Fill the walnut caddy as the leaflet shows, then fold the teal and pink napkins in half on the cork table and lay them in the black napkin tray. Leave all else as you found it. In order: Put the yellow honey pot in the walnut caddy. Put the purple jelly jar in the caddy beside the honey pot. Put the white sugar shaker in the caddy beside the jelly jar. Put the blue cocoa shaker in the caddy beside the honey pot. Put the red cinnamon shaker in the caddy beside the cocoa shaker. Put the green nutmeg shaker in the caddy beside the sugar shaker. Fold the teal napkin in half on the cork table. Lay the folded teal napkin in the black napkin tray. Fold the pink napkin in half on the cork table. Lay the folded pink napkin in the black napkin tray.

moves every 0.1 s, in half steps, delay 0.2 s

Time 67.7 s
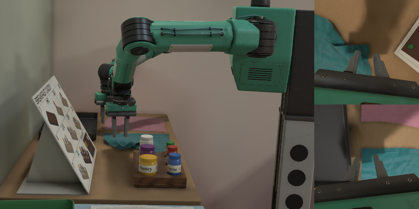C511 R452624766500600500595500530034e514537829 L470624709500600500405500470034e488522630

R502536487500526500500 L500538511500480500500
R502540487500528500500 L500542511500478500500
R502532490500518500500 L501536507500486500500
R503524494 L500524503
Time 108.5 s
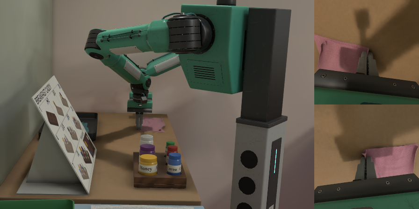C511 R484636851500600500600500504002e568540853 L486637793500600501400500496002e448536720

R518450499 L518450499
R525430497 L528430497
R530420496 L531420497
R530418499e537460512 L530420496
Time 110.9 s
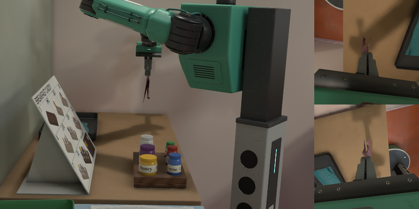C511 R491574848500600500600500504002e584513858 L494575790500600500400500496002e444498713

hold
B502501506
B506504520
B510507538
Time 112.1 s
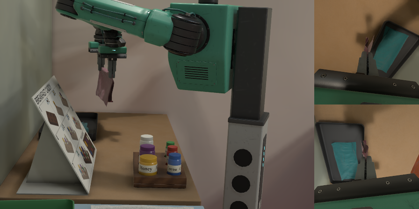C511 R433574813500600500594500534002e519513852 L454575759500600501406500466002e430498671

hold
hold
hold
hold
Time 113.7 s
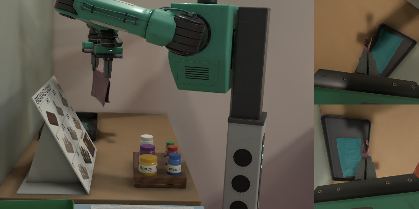C511 R432574812500600500593500536002e516513851 L453575757500600500406500465002e430498669

hold
hold
hold
hold
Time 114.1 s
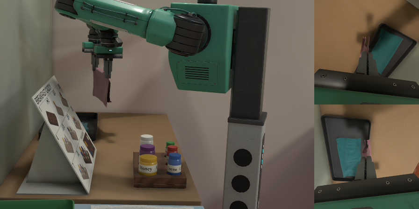C511 R432574812500600500593500536002e516513851 L453575757500600500406500465002e430498669

hold
hold
hold
hold
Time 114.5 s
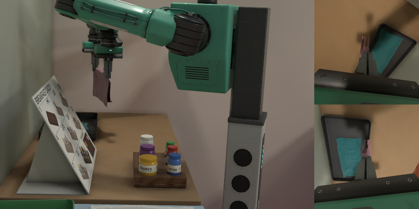C511 R432574812500600500593500536002e516513851 L453575757500600500406500465002e430498669

hold
hold
hold
hold
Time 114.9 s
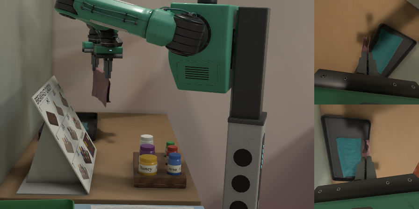C511 R432574812500600500593500536002e516513851 L453575757500600500406500465002e430498669

hold
hold
R496506504500502500500 L490508501500502500500
R489518511500506500500 L474518505500506500500
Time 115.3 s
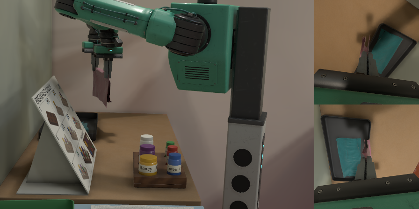C511 R432574812500600500593500536002e516513851 L453575757500600500406500465002e430498669

R481534521500516500500 L452534511500516500500
R477546528501524501500 L432546516500524500500
R481556530501526501500 L426556516500526500500
R487556527501526501500 L433558512500526500500e498546513
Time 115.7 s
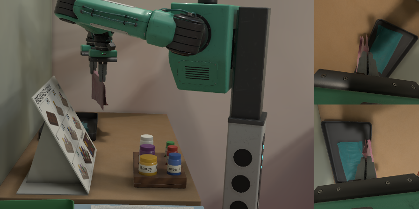C511 R429579815500600499596500528002e515515851 L445580760500600500404500472002e429502670

R497548514501518501500 L458548505501518501500e500532511
R504536504503510500500 L482536498501510501500
R504530499 L496532496500506503500
R499532496500502500500 L496534496
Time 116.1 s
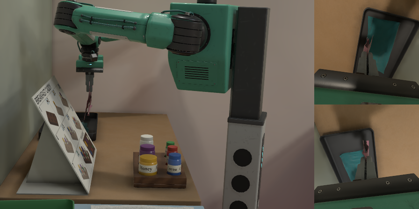C511 R426592820500600500599500512002e514520850 L433593763501600500401501488002e429512672

R486542497 L487542496
R475550497e463522480 L475550494
R463550494e455518474 L462550493
R453542492 L453544490
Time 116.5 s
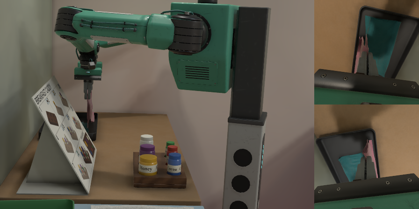C511 R424599820500600500599500511002e512523849 L431600762500600500401500489002e429516672

R451538492 L449540488
R449536491 L448538490e503532506
R451540492 L449540491e506528509
R452542494 L451540492
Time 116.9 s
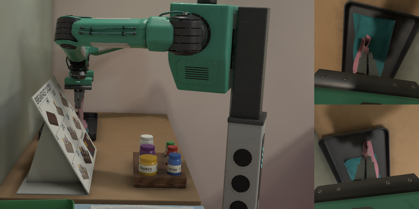C511 R413610818500600500599500511002e500529841 L419611761500600500401500489002e429525672

R452542494 L452542491
R453544492 L453546490
R455544494 L453546490
R459544495 L458546491
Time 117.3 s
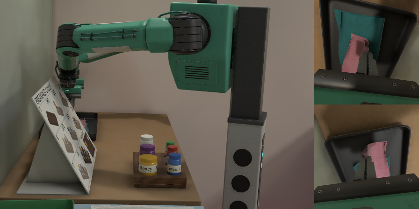C511 R402620817500600500599500511002e490536832 L409621760500600500401500489002e430532674

R469538494 L468538493
R477526497 L476528493
R490512498 L489512494
L497502494
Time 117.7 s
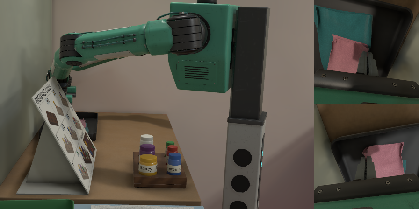C511 R395629816500600500599500511002e483542823 L401630759500600500401500489002e432539677

hold
hold
R501496499500500500528 L501498496500500500528
hold
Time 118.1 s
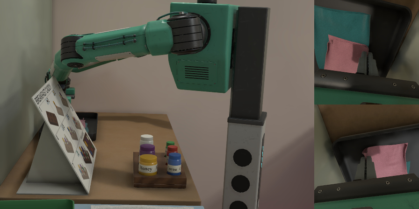C511 R394629816500600500599500511002e483543822 L401630759500600501401500489002e432540677

hold
hold
L501494499
R503484497 L501484499
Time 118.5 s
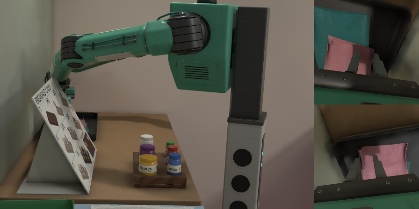C511 R394629817500600500599500511030e483543822 L401630759500600500401500489030e432540677

R503468497 L501468499e497482500
R503440497 L503444497e492466497
R506420497 L509422497e489454489
R514412500e510452524 L524414499e489450486
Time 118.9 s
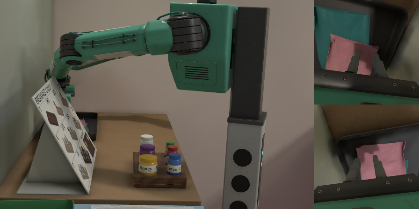C511 R394625816500600500599500511030e483541823 L401626759500600500401500489030e432538676

R528416500e521452533 L540416500e490450487
R548422503500502500500 L552420502e492454489
R564428505 L559424503e494454491
R569430505 L559426503
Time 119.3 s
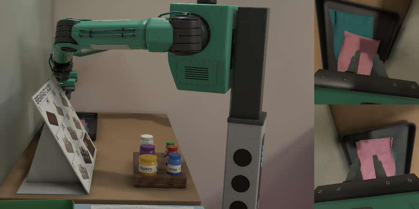C511 R400606817499600500599500511030e490529833 L408607759499600500401500489030e428523672

R564436505 L555432502
R548454500 L542452500
R530470499 L525468500
R513484499 L510486499
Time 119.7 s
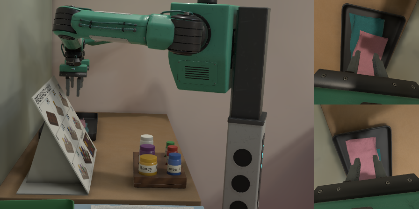C511 R412593819499600500599501510030e502522843 L419593760499600500401499489030e428514669

L503494497
R503498497
L503498497
hold
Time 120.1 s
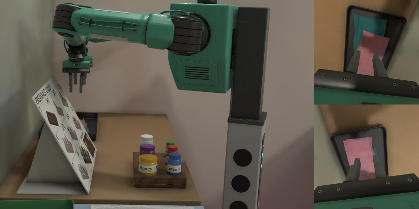C511 R414592819500600500599500510030e503521844 L420592760500600500401500489030e428514669

hold
hold
hold
hold
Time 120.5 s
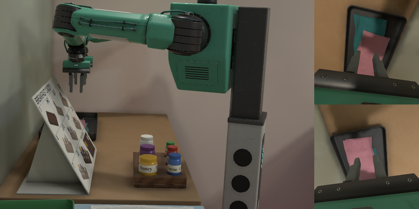C511 R414591819500600500599500510030e503521844 L420592760500600500401500489030e428514669

hold
hold
hold
hold
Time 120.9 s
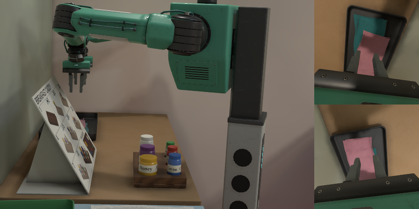C511 R414592819500600500599500510030e503521844 L420592760500600500401500489030e428514669

hold
hold
hold
hold
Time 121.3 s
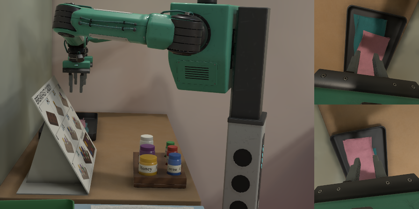C511 R414592819500600500599500510030e503521844 L420592760500600500401500489030e428514669

done
